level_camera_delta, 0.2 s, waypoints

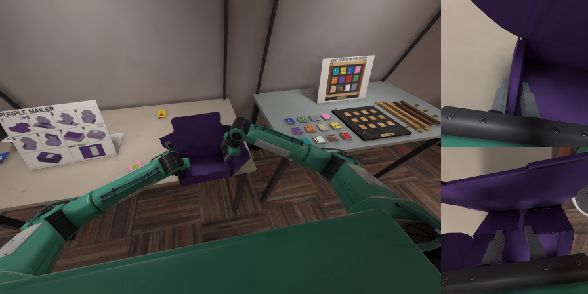R 25 591 450, -24 96 13, 21 18 -96, 35. L -198 634 408, -8 87 48, 97 -3 22, 20. Base. Camera 1450, 0 76 65, 100 0 0

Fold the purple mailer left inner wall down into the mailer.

R501513499498499499503 L496523500496500502491 B500500499
